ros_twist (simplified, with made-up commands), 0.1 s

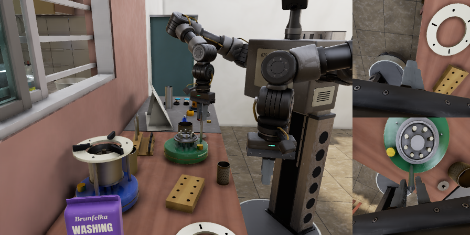R 383 -154 180, 0 0 -100, 31 -95 0, 19. L 499 371 181, -1 0 -100, 81 -59 0, 0. Base. Camera 956 796 542, -40 -86 -31, -91 42 0

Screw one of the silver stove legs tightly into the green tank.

right_twist: {linear: {x: 0.000, y: 0.000, z: 0.000}, angular: {x: 0.02, y: -0.04, z: 2.19}}
right_gripper: {position: 0.019}
left_twist: {linear: {x: 0.000, y: 0.000, z: 0.000}, angular: {x: 0.00, y: 0.00, z: 0.00}}
left_gripper: {position: 0.000}
cmd_vel: {linear: {x: 0.000, y: 0.000}, angular: {z: 0.00}}
